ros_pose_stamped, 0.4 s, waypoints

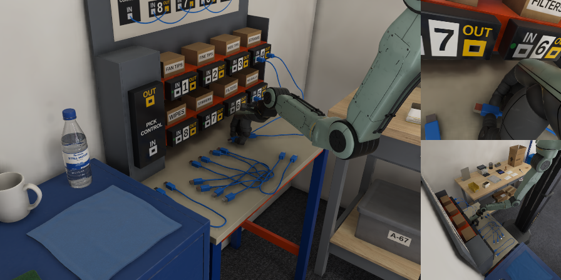R 677 -133 4, 14 28 -95, 88 -47 0, 3, tips 22 39 128, 24 70 130, 8 52 89, -14 49 79. Base. Camera -176 830 714, 63 -61 -48, -69 -72 2
pose: {position: {x: 0.6768, y: -0.1326, z: 0.0038}, orientation: {x: -0.848, y: -0.506, z: -0.135, w: 0.083}}
gripper: {position: 0.0033}
thumb: {thumb_x: 0.0224, thumb_y: 0.0388, thumb_z: 0.1283}
index: {index_x: 0.0242, index_y: 0.0702, index_z: 0.1304}
middle: {middle_x: 0.0083, middle_y: 0.0523, middle_z: 0.0889}
ring: {ring_x: -0.0136, ring_y: 0.0486, ring_z: 0.0791}
base: {forward: 0.0000, left: 0.0000, turn_left: 0.000}

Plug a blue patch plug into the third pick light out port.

pose: {position: {x: 0.6682, y: -0.1340, z: 0.0375}, orientation: {x: -0.896, y: -0.416, z: -0.141, w: 0.071}}
gripper: {position: 0.0000}
thumb: {thumb_x: 0.0241, thumb_y: 0.0568, thumb_z: 0.1195}
index: {index_x: 0.0275, index_y: 0.0530, index_z: 0.1202}
middle: {middle_x: 0.0083, middle_y: 0.0516, middle_z: 0.0819}
ring: {ring_x: -0.0136, ring_y: 0.0487, ring_z: 0.0730}
